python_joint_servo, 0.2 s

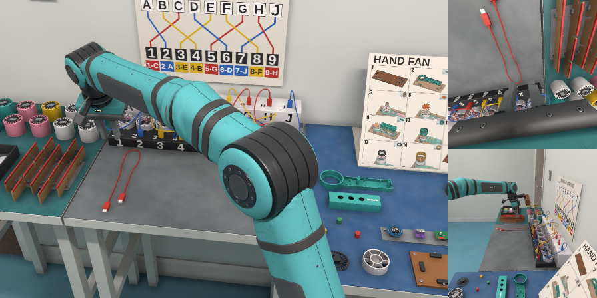R joints -12 24 74 -10 74 49, 914 144 911, 18 -14 -98, 58 82 -1, 24. Base. Camera -111 387 1607, 70 -39 -59, -49 -87 0
arm.servo_j([-0.211, 0.412, 1.300, -0.177, 1.283, 0.863])
arm.gripper.move(0.024)
base.move(0.000, 0.000, 0.000)

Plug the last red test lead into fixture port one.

arm.servo_j([-0.202, 0.408, 1.316, -0.001, 1.419, 0.815])
